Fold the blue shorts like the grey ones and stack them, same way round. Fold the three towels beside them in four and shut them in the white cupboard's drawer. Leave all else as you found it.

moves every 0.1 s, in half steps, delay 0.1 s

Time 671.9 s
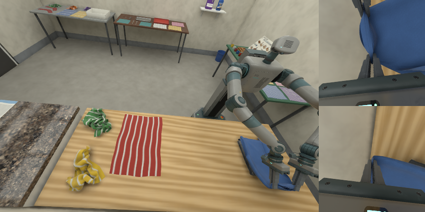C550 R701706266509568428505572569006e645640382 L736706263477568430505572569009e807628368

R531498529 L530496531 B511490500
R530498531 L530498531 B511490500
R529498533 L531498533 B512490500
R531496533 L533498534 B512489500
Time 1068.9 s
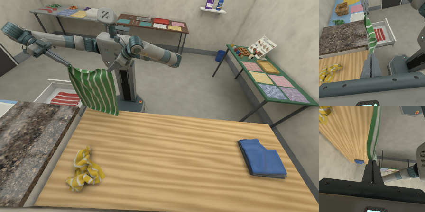C550 R362622426578562492510500600003e259613492 L427622420430571507510500599002e538612457

hold
hold
hold
hold
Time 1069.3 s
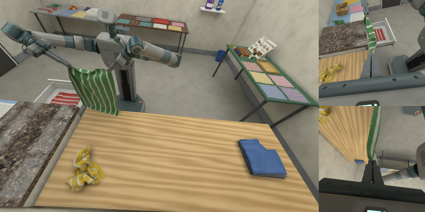C550 R362622426578562492510500600003e259613492 L427622420430571507510500599002e538612457

hold
hold
hold
hold
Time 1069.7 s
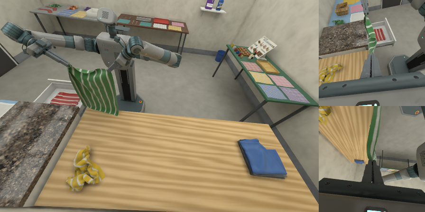C550 R362622426578562492510500600003e259613492 L427622420430571507510500599002e538612457

hold
hold
hold
hold
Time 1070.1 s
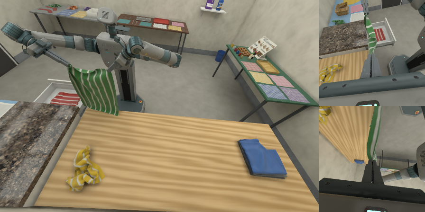C550 R362622426578562492510500600003e259613492 L427622420430571507510500599002e538612457

hold
B496505500
B488515500
B478527500
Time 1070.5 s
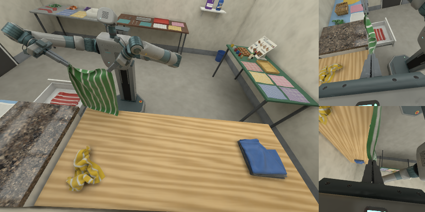C550 R363623426578562493510499600003e259613492 L427622421430571507510500599002e539612458

B469537500
B464543501
B463544501
B466541500
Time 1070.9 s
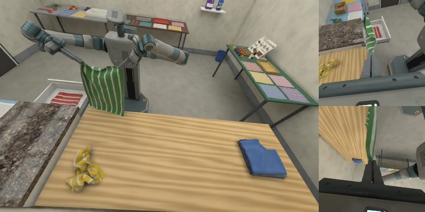C550 R381622439578562492510500600003e274612502 L446622434430571507510501600002e554612468

B471534500
B480524500
B490512500
B498506500
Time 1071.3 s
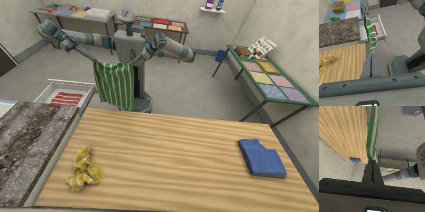C550 R396622449578562492510500600003e291613513 L461622443429571507510501600002e570613479

B501508500
B501515500
B500524500
B499532500
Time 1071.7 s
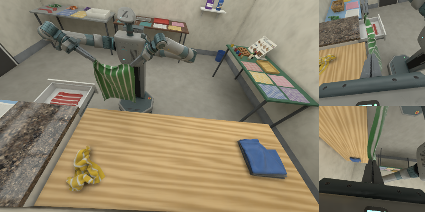C550 R397623447578562493510499600003e294613513 L462622441430571507510500599002e574612479

B499540500
B500546500
B500552500
B500556500
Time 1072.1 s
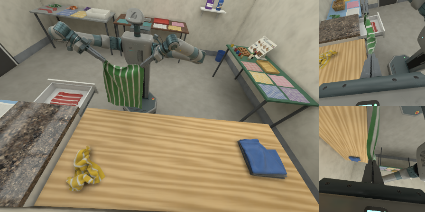C550 R417622447578562492510500600003e310613512 L481622441430571507510501600002e590612478

B500561500
B500565500
B500569500
B500571501
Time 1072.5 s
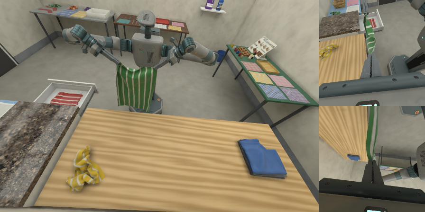C550 R443622444578562492510500600003e336613509 L507622438430571507510500600002e615612475

B500573501
B500574500
B500574500
B500572500
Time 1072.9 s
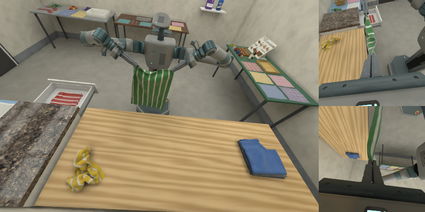C550 R474622441578562493510500600003e366613506 L539622435430571507510500600002e646612473

B500570500
B500568500
B500565500
B500560500
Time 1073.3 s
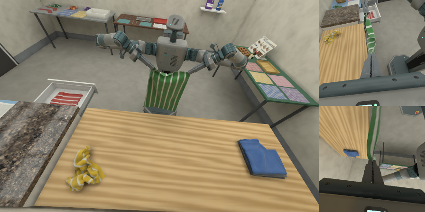C550 R504622438578562493510500600003e396613503 L569622432430571507510500600002e676612470

B500555500
B500550501
B500544500
B500537500
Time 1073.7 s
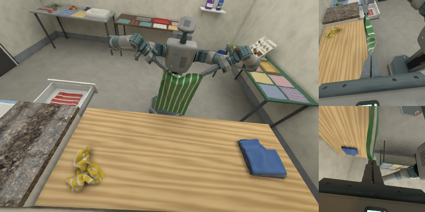C550 R527622436578562493510500600003e420613501 L592622430430571507510500600002e700612468

B500529500
B500522500
B500515500
hold
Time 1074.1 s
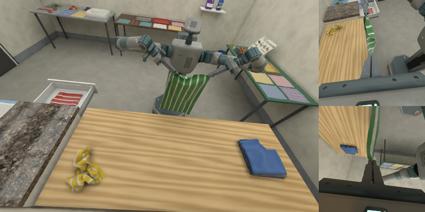C550 R539622435578562493510500600003e434613500 L603622429430571507510500600002e713612466

hold
hold
hold
R501498503
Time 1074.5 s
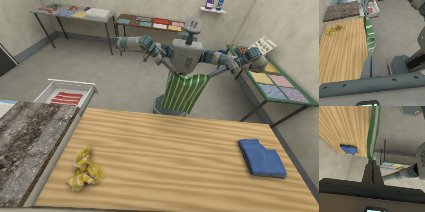C550 R539622435578562493510500600003e435613500 L603622429430571507510500600002e715612466

hold
hold
hold
hold
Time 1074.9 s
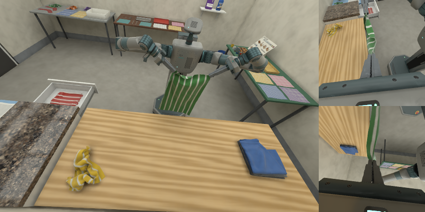C550 R539622435578562493510500600003e435613500 L604622429430571507510500600002e715612466

hold
hold
hold
hold
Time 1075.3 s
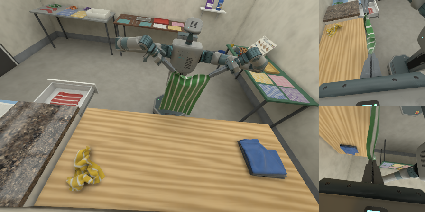C550 R539622435578562493510500600003e435613500 L604622429430571507510500600002e715612466

hold
hold
hold
hold
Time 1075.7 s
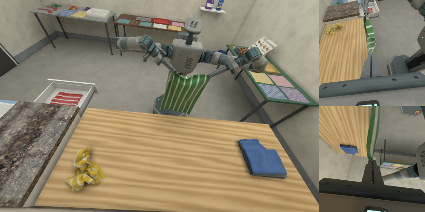C550 R539622435578562493510500600003e435613500 L604622429430571507510500600002e715612466

hold
hold
hold
hold
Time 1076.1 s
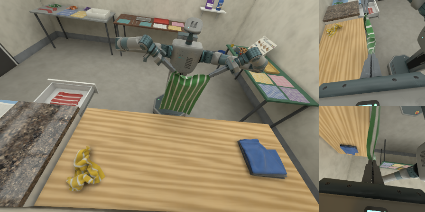C550 R539622435578562493510500600003e435613500 L604622429430571507510500600002e715612466

hold
hold
R501514498 L501514498
R500532494 L502532494
